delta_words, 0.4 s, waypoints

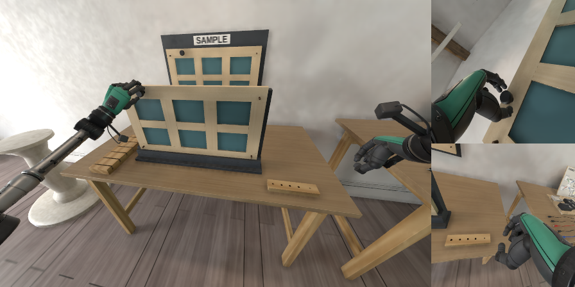R 385 289 303, -24 95 21, 62 -2 79, 8, tips 18 30 106, 18 63 108, 7 43 74, -10 40 66, -21 39 60. L -324 149 612, 21 1 98, -58 80 12, 42, tips 15 -18 124, 23 -76 126, 6 -75 125, -10 -41 66, -21 -40 59. Base. Head 10 24. Camera 1271, -2 56 83, 100 3 0

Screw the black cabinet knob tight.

R right 0 tipaway 0 open 1t500500500i500500500m500500500r500500500l500500500 L down 2 away 1 tipnear 7 tipright 40 close 8t500495500i500506500m500504500r500500500l500500500 B500500500 E499500
